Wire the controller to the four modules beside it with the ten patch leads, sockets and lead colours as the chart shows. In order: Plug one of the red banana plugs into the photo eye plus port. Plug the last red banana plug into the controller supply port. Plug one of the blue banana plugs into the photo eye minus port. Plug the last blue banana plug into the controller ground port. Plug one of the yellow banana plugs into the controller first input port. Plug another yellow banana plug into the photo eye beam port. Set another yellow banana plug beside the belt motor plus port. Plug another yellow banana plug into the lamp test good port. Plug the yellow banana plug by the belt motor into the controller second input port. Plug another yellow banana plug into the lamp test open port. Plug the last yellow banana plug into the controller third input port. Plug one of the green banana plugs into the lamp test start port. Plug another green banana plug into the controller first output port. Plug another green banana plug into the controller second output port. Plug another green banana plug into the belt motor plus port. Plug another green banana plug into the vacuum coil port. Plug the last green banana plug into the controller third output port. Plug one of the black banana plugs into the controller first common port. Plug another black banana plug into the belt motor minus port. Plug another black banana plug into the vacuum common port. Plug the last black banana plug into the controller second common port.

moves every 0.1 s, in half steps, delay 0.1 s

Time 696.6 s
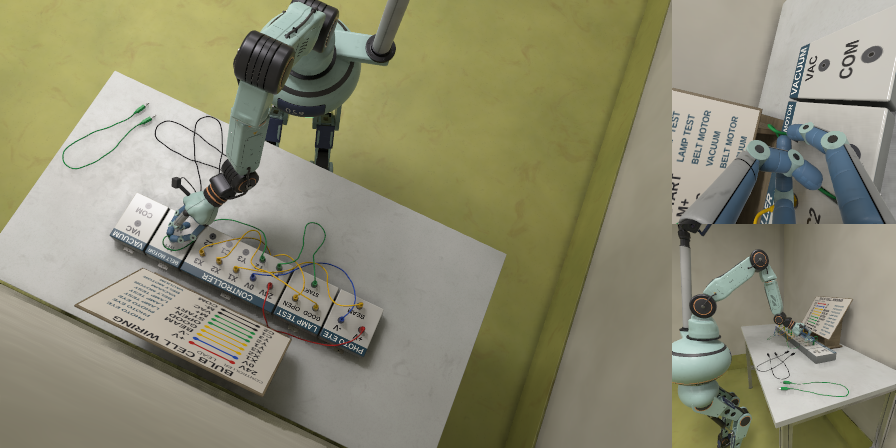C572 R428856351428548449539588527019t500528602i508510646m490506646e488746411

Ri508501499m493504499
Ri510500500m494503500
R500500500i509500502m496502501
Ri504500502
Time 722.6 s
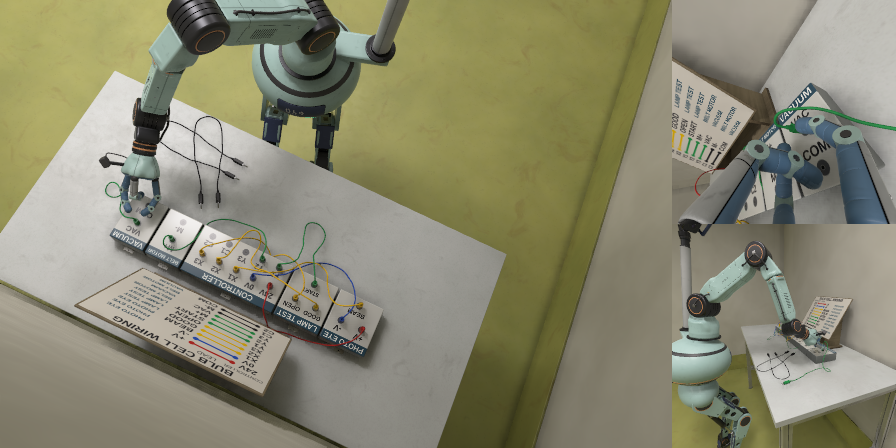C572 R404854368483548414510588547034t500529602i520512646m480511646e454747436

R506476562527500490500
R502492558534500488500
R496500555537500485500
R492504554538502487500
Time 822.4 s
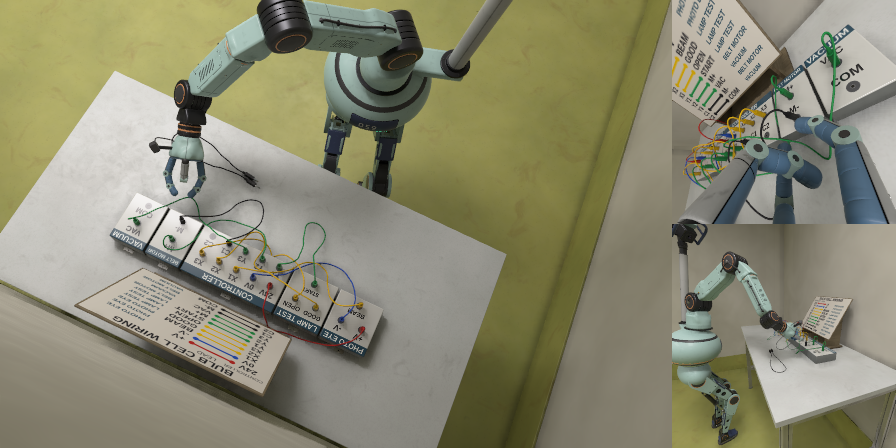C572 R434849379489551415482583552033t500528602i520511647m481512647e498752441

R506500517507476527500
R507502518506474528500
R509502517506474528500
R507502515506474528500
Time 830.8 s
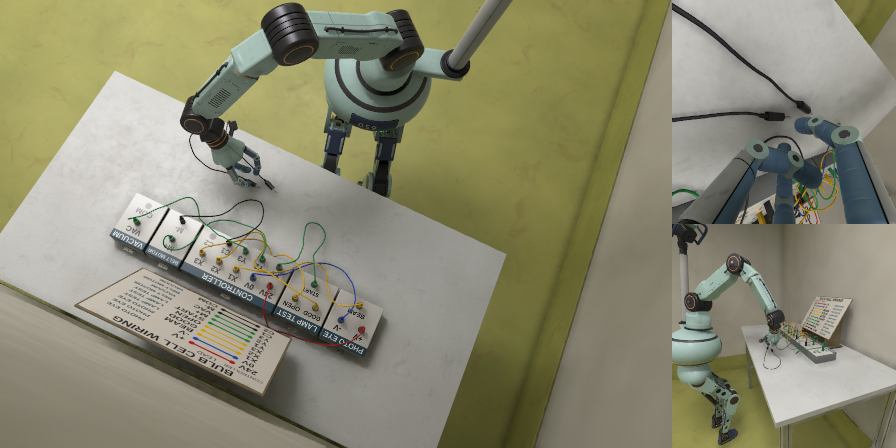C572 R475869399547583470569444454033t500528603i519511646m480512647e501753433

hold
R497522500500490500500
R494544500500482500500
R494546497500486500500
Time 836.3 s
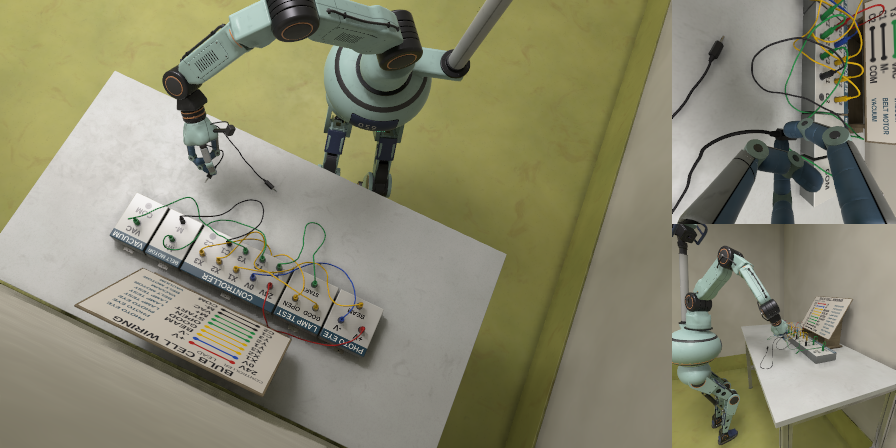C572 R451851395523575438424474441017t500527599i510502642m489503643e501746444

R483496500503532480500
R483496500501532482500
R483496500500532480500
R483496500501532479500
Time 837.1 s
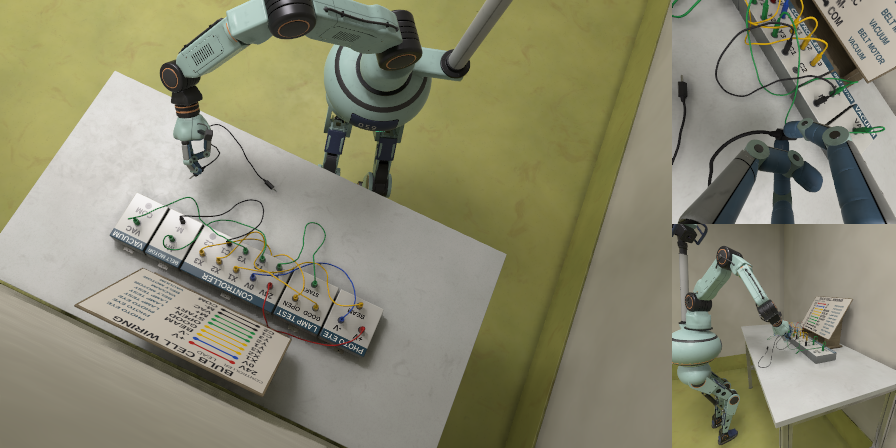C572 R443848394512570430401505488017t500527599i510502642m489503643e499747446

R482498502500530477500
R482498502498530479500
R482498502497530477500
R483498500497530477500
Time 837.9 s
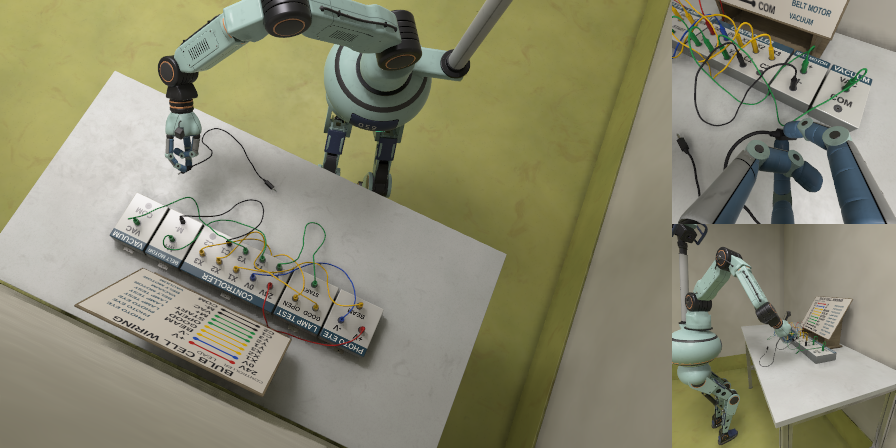C572 R435848395503565424412538529017t500527599i510502642m489503643e497749448

R482500502495528476500
R480498503495528476500
R480498503495530476500
R482500502495530476500
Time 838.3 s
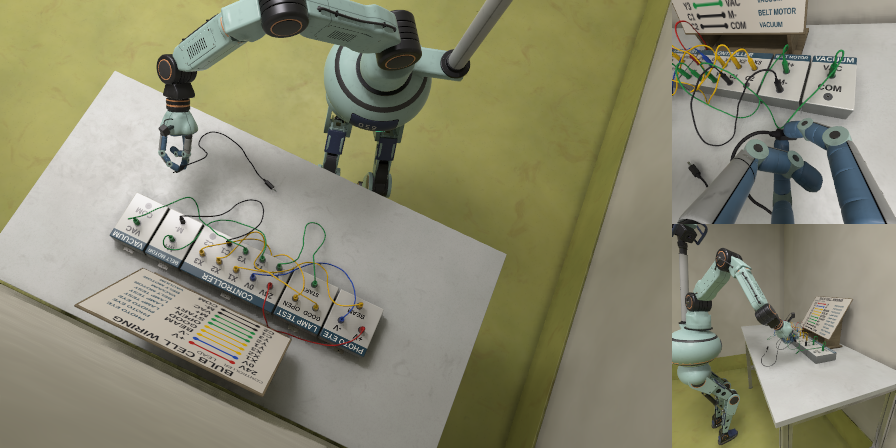C572 R431847395498563422429554545017t500527599i510502642m489503643e496750449

R482500502495528476500
R479500502493528476500
R479500502493528476500
R480500500493528476500
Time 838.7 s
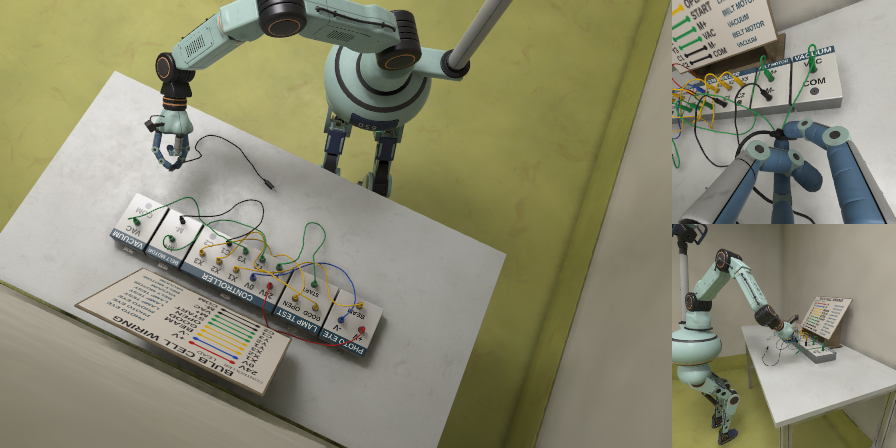C572 R426847396493560420452568556017t500527600i510502642m489503643e495752450

R479500499491528475500
R479500499491526475500
R477500500491526475500
R476502499491528475500
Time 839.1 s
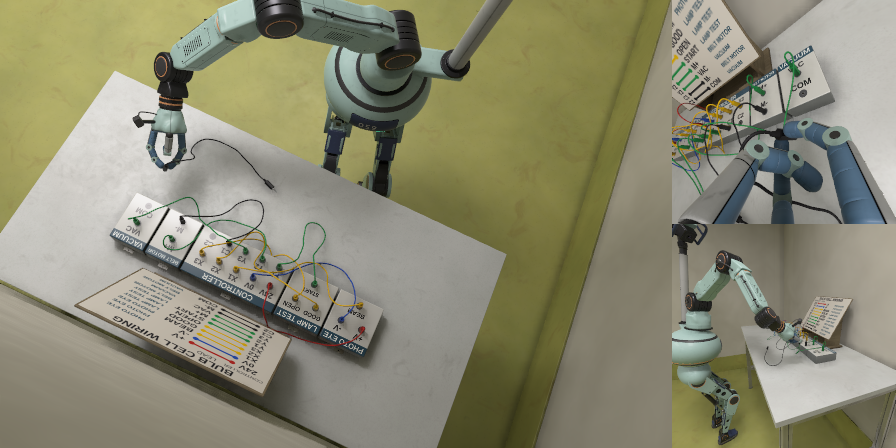C572 R421847396487557419481579558017t500527599i510502642m489503643e493754450

R477504497491528475500
R481506490491524475500
R486510483490520476500
R488518472493510485500
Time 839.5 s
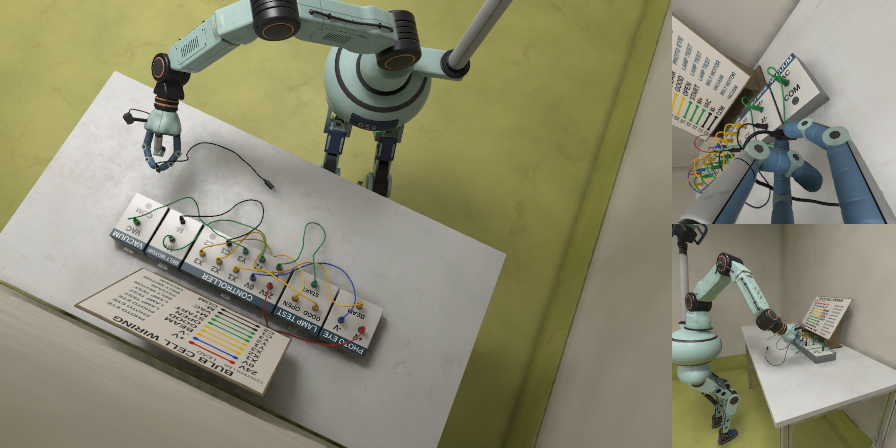C572 R417848395483554418506584554017t500527600i510502642m489503643e492756450

R492520465497500497500
R497516477
R498504493
hold
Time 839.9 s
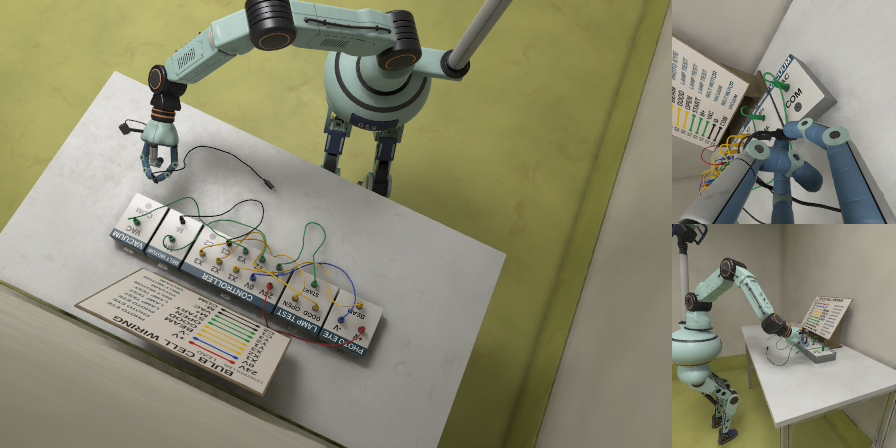C572 R415852389483553417513585551017t500527599i510502642m489503643e490761447

hold
R490504476
R478508451503500500500
R475512442504500499500
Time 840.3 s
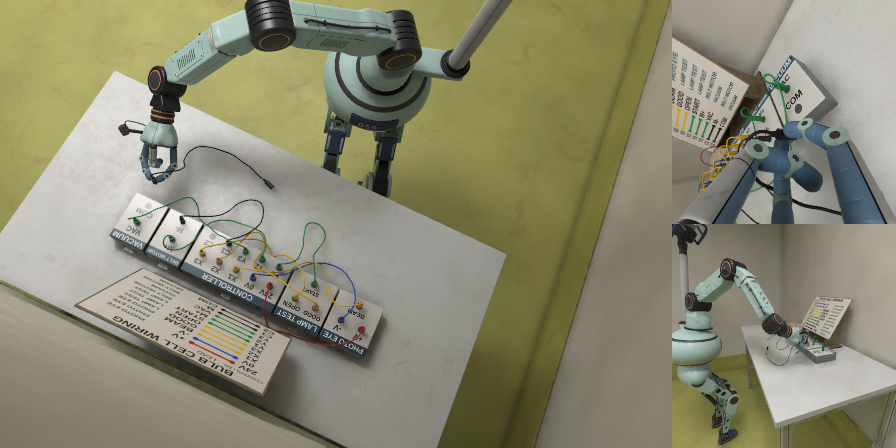C572 R413852385484553417513585551017t500527599i510502642m489503643e489764445

R480514449
R484518462501500501500
R490520476501500501500
R496512490
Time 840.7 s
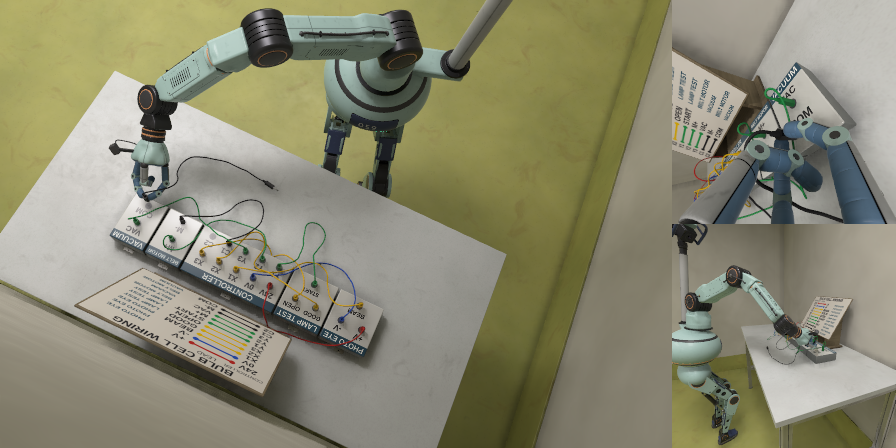C572 R409855376484555418513584553017t500527600i510502642m489503643e488770441

hold
R500500500
hold
hold
R501500501
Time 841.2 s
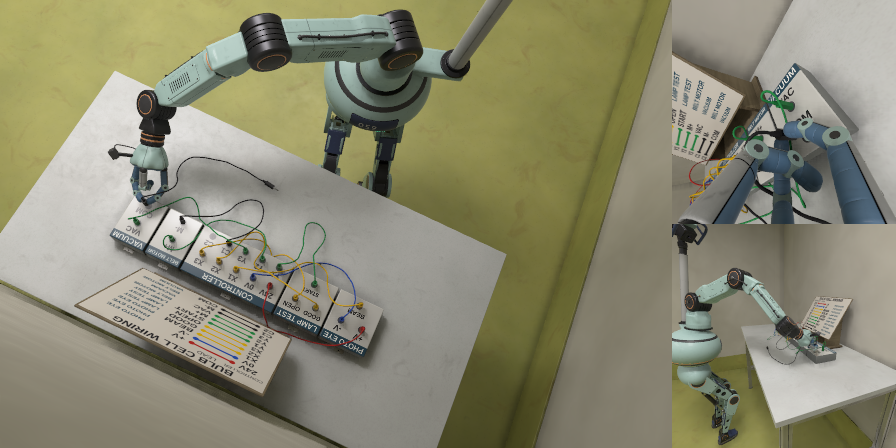C572 R409857374484555418513584553017t500527599i510502642m489503643e488771440

R501502501
R500504503
R499508501
R500508500
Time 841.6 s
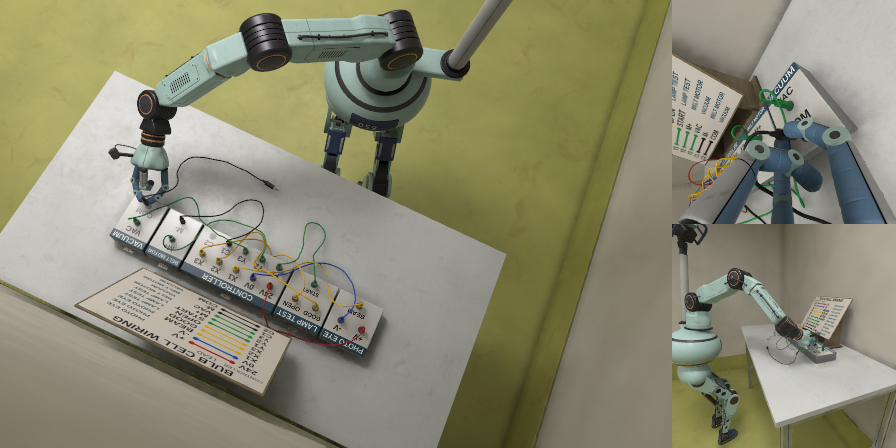C572 R409857375484555418513584553017t500527600i510502642m489503643e487772441

R501510499
R500510500
R500510500
R500508500
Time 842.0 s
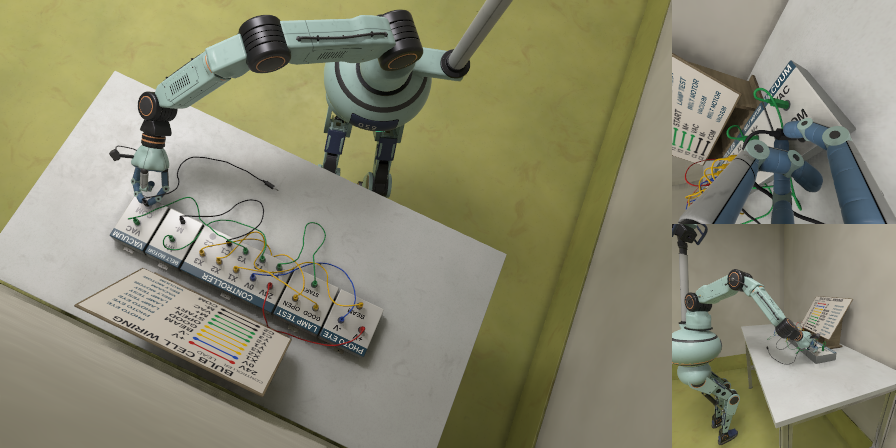C572 R409859375484555418513584553017t500527599i510502642m489503643e487773440

hold
hold
R501504501
R501506501497500500500
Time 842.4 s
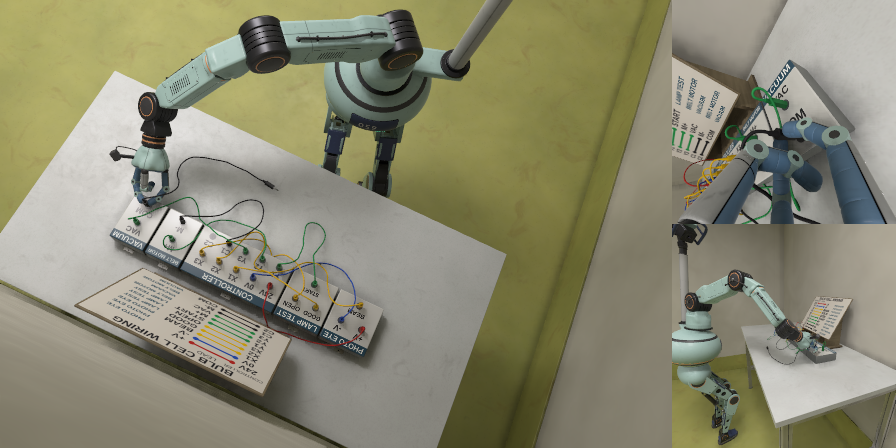C572 R409860375484555418513584553017t500527600i510501642m489502642e487774440

R501510501
R501514501
R500512500
hold
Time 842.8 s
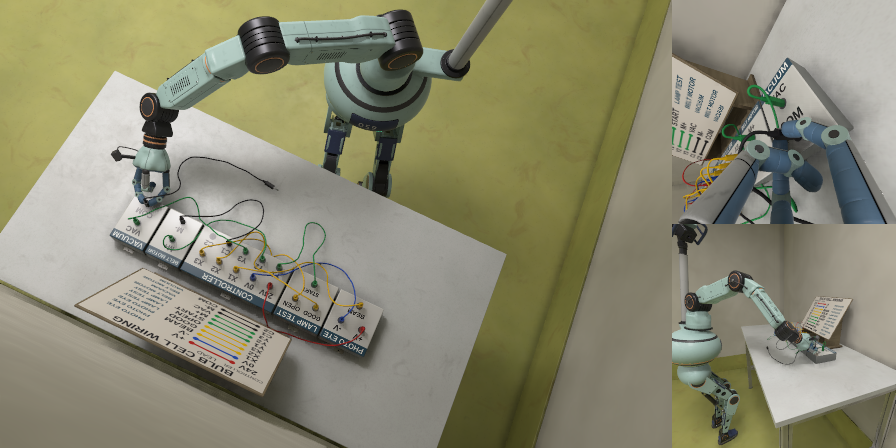C572 R409862375484554417512584552017t500527599i511500641m489501642e486775441

hold
Ri505504500m495503499
Rt500501501i506504499m494504499
Rt500501502
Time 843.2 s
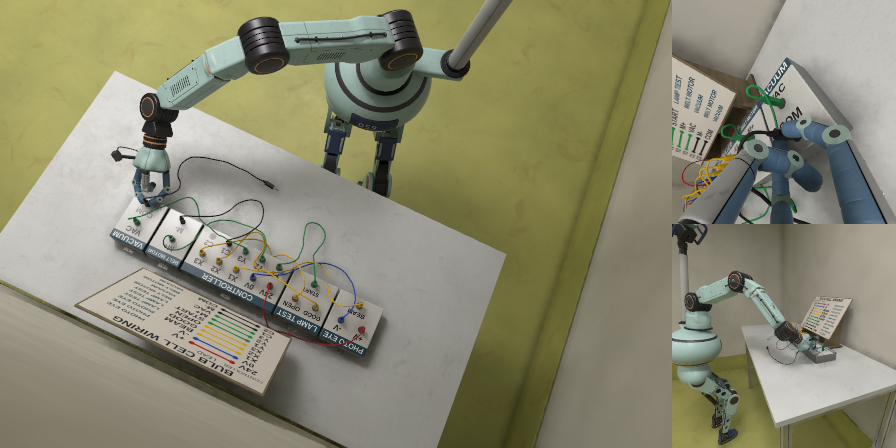C572 R409862375484554417512584552019t500527600i512501641m487502641e486775441

Rt500501502i508505501m493505501
Ri505506505m497505504
Rt500499498i499504503m501503503
Ri497502502m503502502
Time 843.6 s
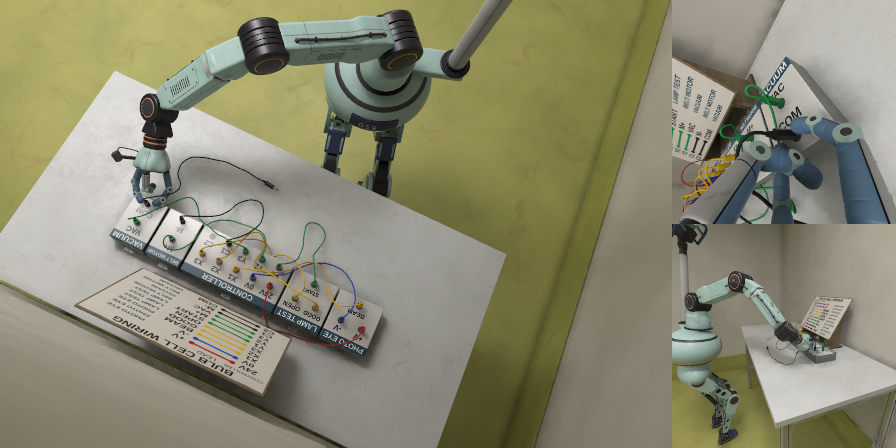C572 R409862375484554417513584552031t500528602i520507643m481508643e486775441

Ri498501502m502501502
Rm501501502
Ri500501502
hold
Rt500501501
R500496500
R501474499492500503500t500501502
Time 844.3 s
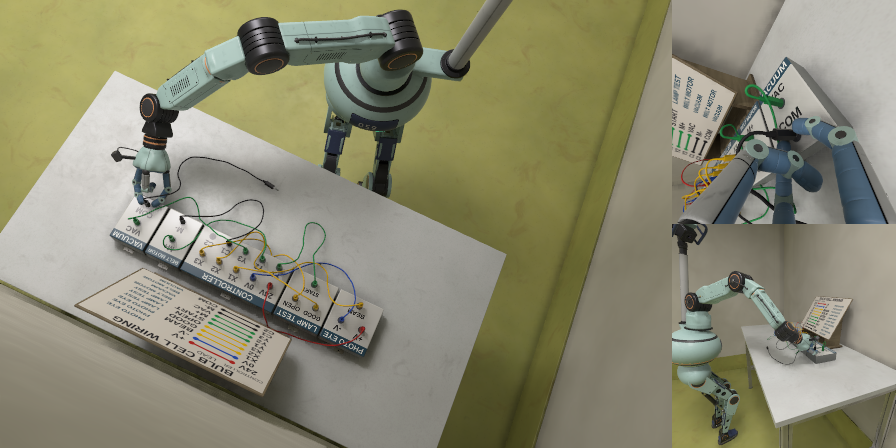C572 R409862375484554417513584552028t500527600i517509647m483509646e486775441

R500454497486498506500t500500502
R499466499
R500488500t500500501
hold
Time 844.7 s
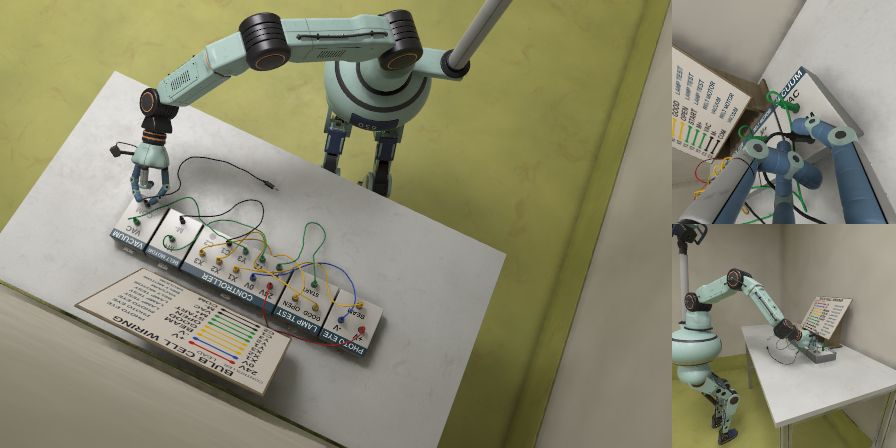C572 R409855374483548414510588547028t500528602i517509647m483509646e487772441

hold
R500500500499500501500i493496500m507496500
hold
Ri492496499m508496500
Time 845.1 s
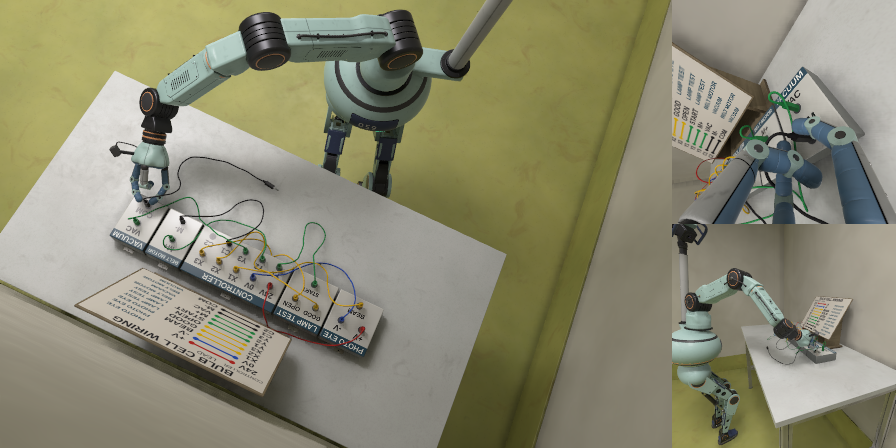C572 R409855374483548414510588547027t500528603i516509647m485509646e487772441

Ri491495497m509495498
hold
Ri489495495m510495495
Rt500500498
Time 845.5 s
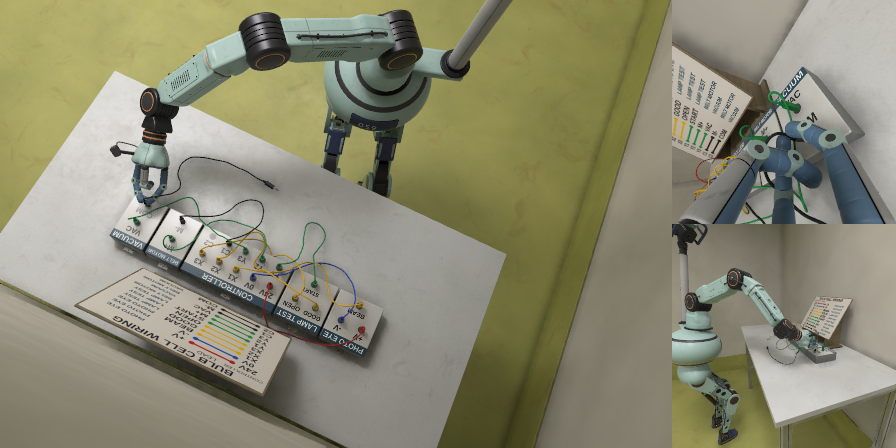C572 R409855374483548414509588547016t500528603i510505647m491504647e487772441

hold
Ri491497496
hold
Rt500500501
hold
R500500500
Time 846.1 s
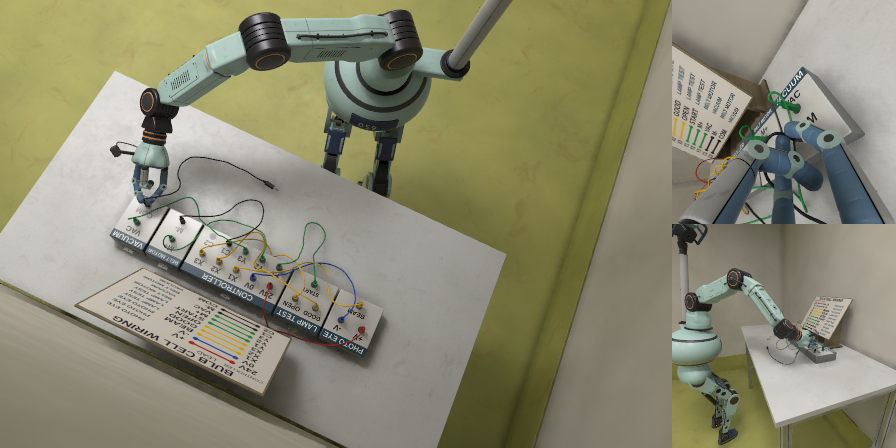C572 R409855374483548414509588547016t500528601i509504647m491503647e487772441

R500510500
R500520500
R499524501
R499526501
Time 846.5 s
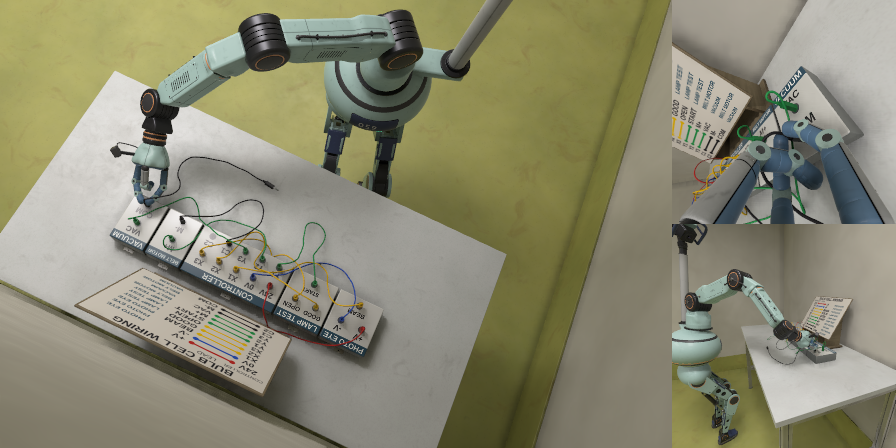C572 R409857374483547414509588546015t500528602i508500646m491500646e486773441

R501528501
R501528501501500499500t500499499m509505498
R501524501i492507499
R500518503t500500501
